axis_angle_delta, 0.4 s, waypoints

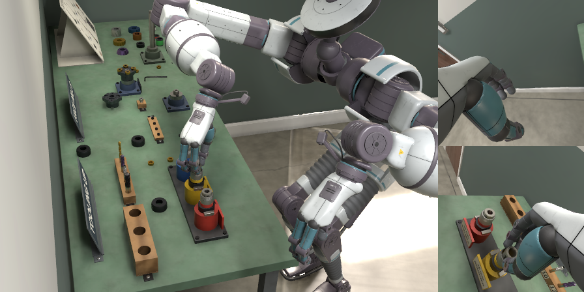R 683 70 956, 0 0 -100, 90 44 0, 19, tips 21 38 153, 34 77 154, 8 78 153. L 661 530 1035, 0 1 -100, -95 -31 0, 62, tips 21 -17 154, 34 -99 155, 9 -99 155. Camera 1293 1104 1851, -45 -69 -57, -85 53 4

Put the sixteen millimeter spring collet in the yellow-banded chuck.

right position: 0.5 -1.0 2.6; rotation: 0.00 0.02 -1.00 1.7; gripper: 2.3; thumb: 0.0 -0.3 0.0; index: 0.0 0.3 0.0; middle: 0.0 0.3 0.0
left position: 0.0 0.0 0.0; gripper: 6.2; thumb: 0.0 0.1 0.0; index: 0.0 0.0 0.0; middle: 0.0 0.0 0.0
